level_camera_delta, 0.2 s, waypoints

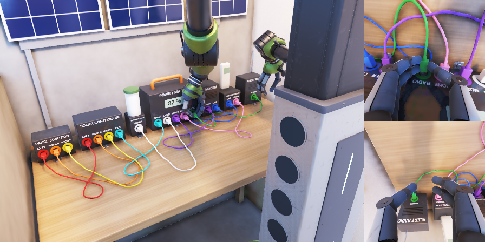R 364 451 1182, -8 99 15, -88 0 -48, 30, tips 0 -24 146, 12 23 147, -12 23 147. L 34 539 1146, 6 99 13, -89 11 -45, 10, tips 0 13 144, 12 -14 146, -12 -14 146. Base. Camera 584, -2 45 89, 100 4 0

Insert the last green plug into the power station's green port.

R499500500500500500501t500500500i500500500m500500500 L496499505500499502490t500464477i500535477m500536478 B501500500
